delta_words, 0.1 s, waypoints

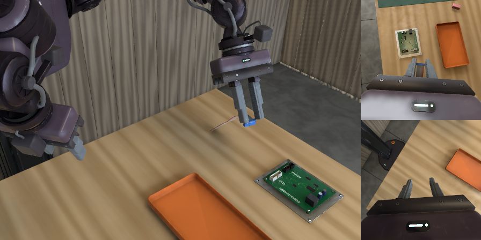R -192 412 489, 11 89 44, 96 1 -26, 46. L 139 439 625, 21 83 -51, -92 -1 -40, 24. Camera 570, 0 58 81, 100 0 0

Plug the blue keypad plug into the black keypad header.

R left 1 up 1 L right 29 down 14 away 2 tipnear 1 ccw 5 tipright 1 close 24
